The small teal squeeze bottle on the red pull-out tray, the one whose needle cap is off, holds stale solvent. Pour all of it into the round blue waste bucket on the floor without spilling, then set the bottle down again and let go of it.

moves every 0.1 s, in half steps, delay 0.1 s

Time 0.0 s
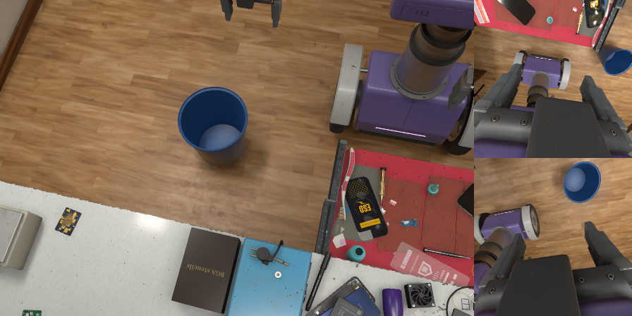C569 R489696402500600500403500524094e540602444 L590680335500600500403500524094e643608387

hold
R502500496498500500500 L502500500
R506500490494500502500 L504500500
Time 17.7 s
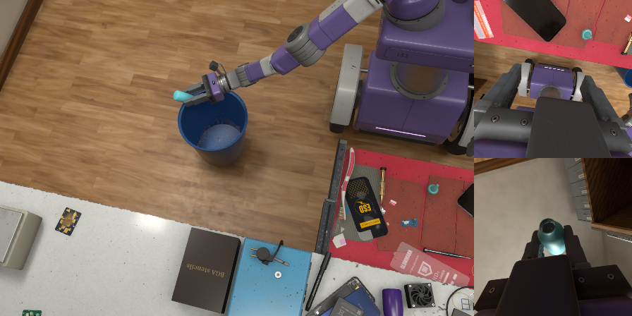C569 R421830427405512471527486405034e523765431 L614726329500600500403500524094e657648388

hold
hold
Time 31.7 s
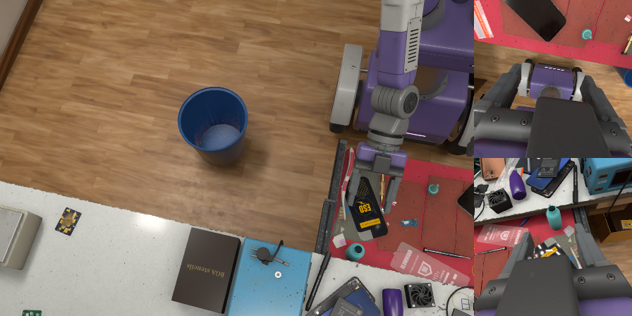C569 R547732304480557420403500524065e560651409 L614725329500600500403500524094e657648388

hold
hold
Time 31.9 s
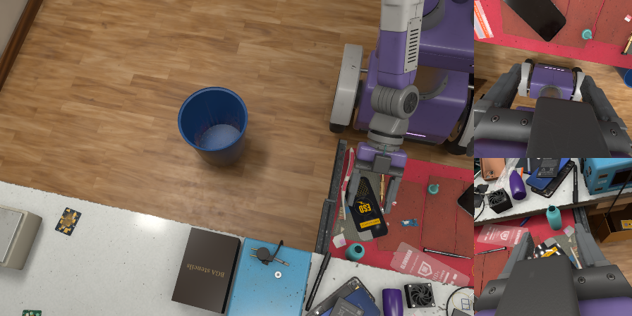C569 R547732304480557420403500524065e560651409 L614725329500600500403500524094e657648388

hold
hold
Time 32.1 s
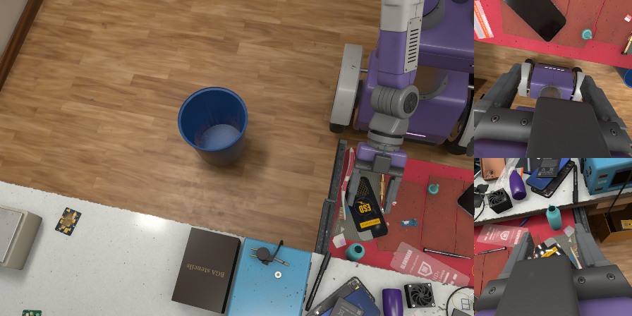C569 R547732304480557420403500524065e560651409 L614725329500600500403500524094e657648388

hold
hold
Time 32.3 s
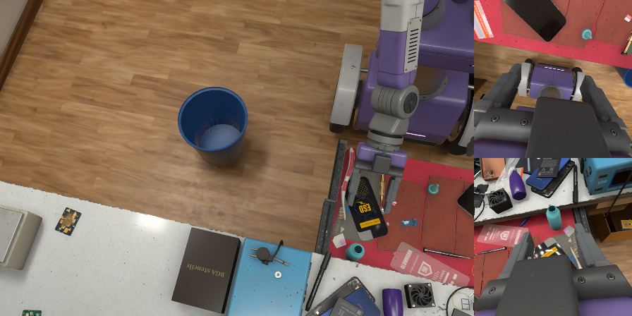C569 R547732304480557420403500524065e560651409 L614725329500600500403500524094e657648388

hold
hold
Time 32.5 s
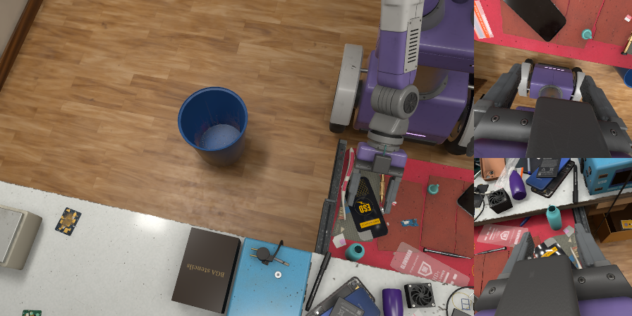C569 R547732304480557420403500524065e560651409 L614725329500600500403500524094e657648388

hold
hold
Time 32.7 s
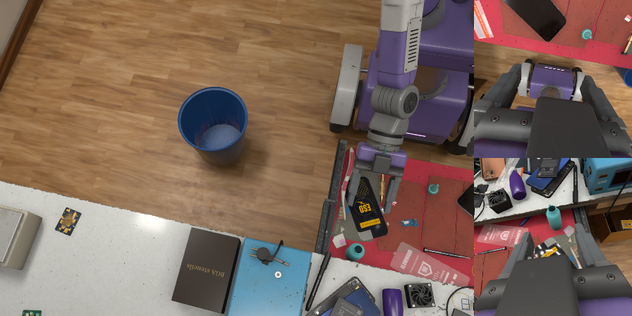C569 R547732304480557420403500524065e560651409 L614725329500600500403500524094e657648388

hold
hold
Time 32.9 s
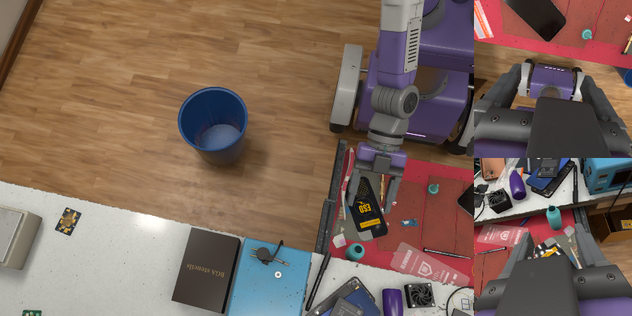C569 R547732304480557420403500524065e560651409 L614725329500600500403500524094e657648388

hold
hold
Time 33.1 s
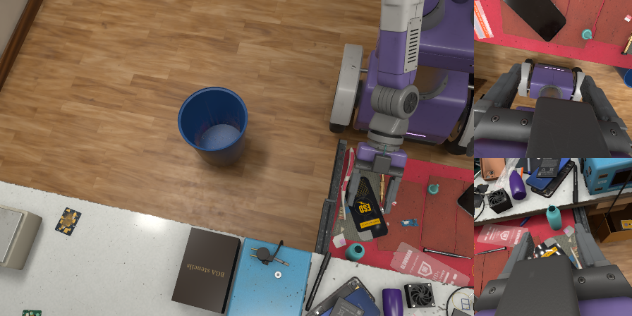C569 R547732304480557420403500524065e560651409 L614725329500600500403500524094e657648388

hold
hold
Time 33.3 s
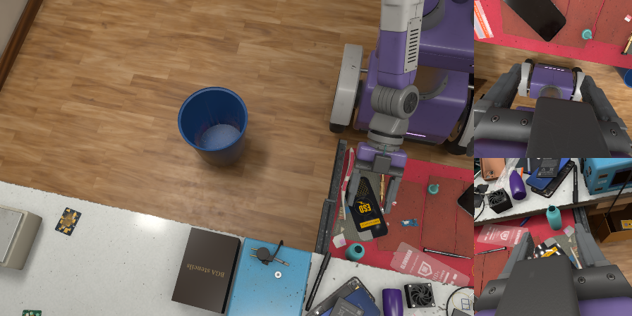C569 R547732304480557420403500524065e560651409 L614725329500600500403500524094e657648388

hold
hold
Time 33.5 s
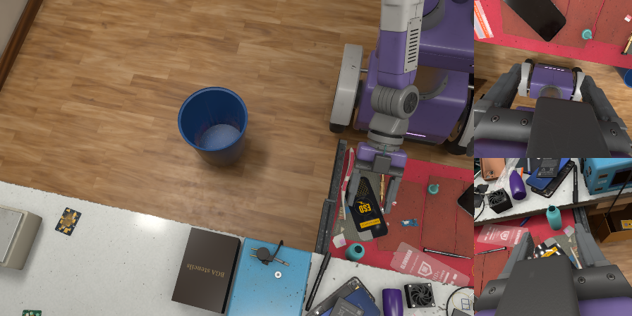C569 R547732304480557420403500524065e560651409 L614725329500600500403500524094e657648388

hold
hold
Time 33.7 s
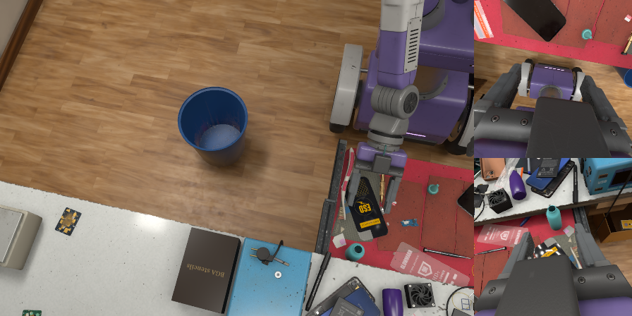C569 R547732304480557420403500524065e560651409 L614725329500600500403500524094e657648388

hold
hold
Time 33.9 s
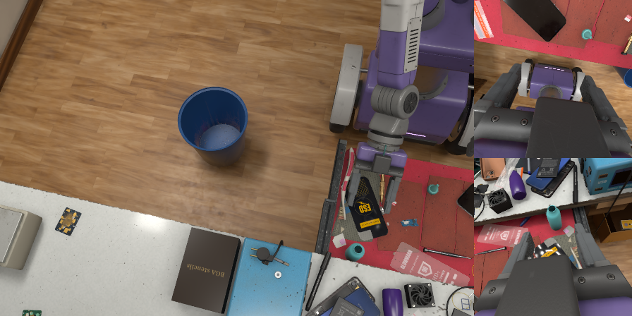C569 R547732304480557420403500524065e560651409 L614725329500600500403500524094e657648388

hold
hold
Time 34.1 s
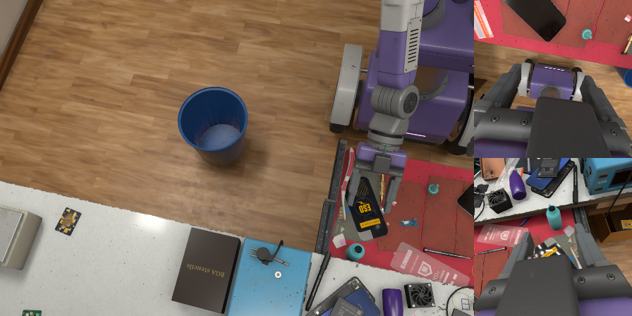C569 R547732304480557420403500524065e560651409 L614725329500600500403500524094e657648388

hold
hold
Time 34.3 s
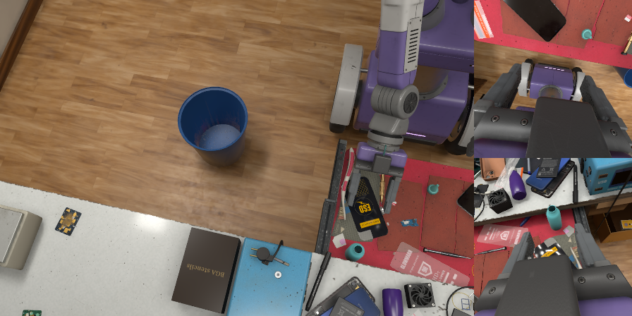C569 R547732304480557420403500524065e560651409 L614725329500600500403500524094e657648388

hold
hold
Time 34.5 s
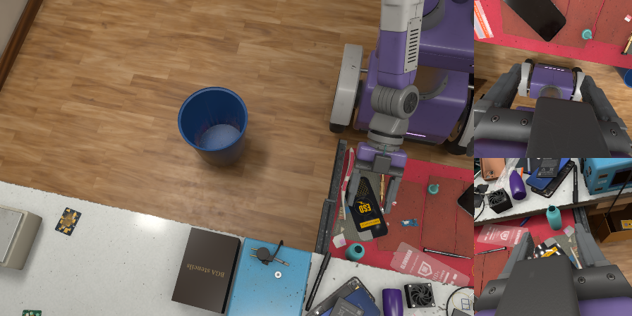C569 R547732304480557420403500524065e560651409 L614725329500600500403500524094e657648388

done
